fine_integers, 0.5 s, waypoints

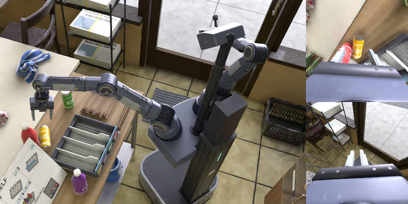R 416 -351 1079, 81 -13 -57, -16 -99 0, 16. L 411 710 957, -11 21 -97, -33 -93 -17, 73. Base. Camera -653 895 2383, 47 -40 -79, -57 -82 8
41620,-35093,107871,27183,-2185,14130,1635,41104,71008,95684,-29006,4736,2203,7306,0,0,0

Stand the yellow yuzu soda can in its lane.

41607,-35071,107888,27182,-2185,14133,1635,40687,71653,88533,-28918,4838,2052,7306,-2,-7,-5
